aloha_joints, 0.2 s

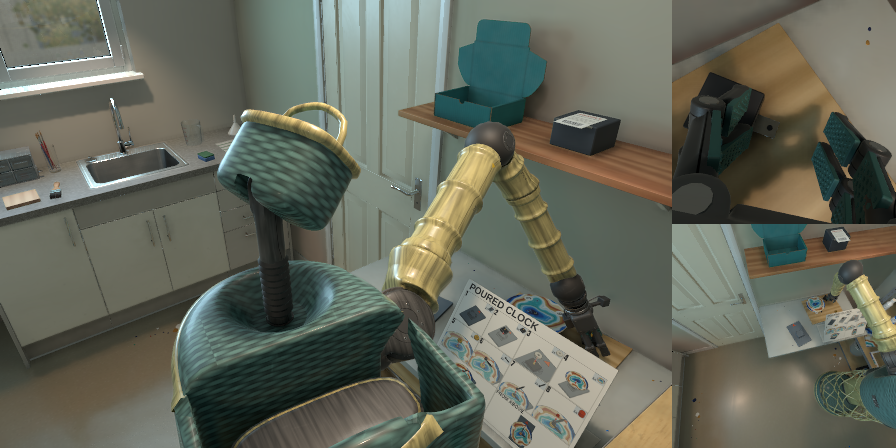R joints 134 49 -65 104 -28 3 -93, 111 -959 48, -27 -42 -86, -81 59 -3, 67. Torso joints 763. Base. Camera -514 150 1060, 79 -36 -49, -44 -90 -4
[2.332, 0.856, -1.134, 1.814, -0.482, 0.048, -1.629, 0.60, 0.763, 0.000, 0.000, 0.000]

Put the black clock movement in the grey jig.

[2.362, 0.805, -1.157, 1.863, -0.485, 0.041, -1.625, 0.60, 0.763, 0.000, 0.000, 0.000]
